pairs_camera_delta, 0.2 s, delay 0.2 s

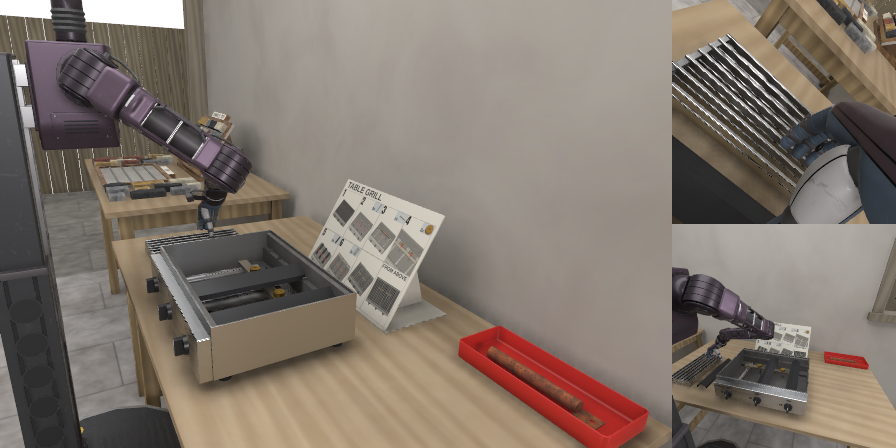R -384 19 1374, -3 95 30, -51 -27 82, 71, tips 12 -2 105, 18 81 105, 3 81 106, -11 81 102, -23 82 89. Base. Camera 537, 3 -95 -31

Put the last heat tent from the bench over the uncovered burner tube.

position x=+0 y=+65 z=+19 rotation rx=+0.0 ry=+0.5 rz=+0.2 grip=+1 thumb thumb_x=+0 thumb_y=+0 thumb_z=+0 index index_x=+0 index_y=+1 index_z=+0 middle middle_x=+0 middle_y=+0 middle_z=+0 little little_x=+0 little_y=-1 little_z=+0
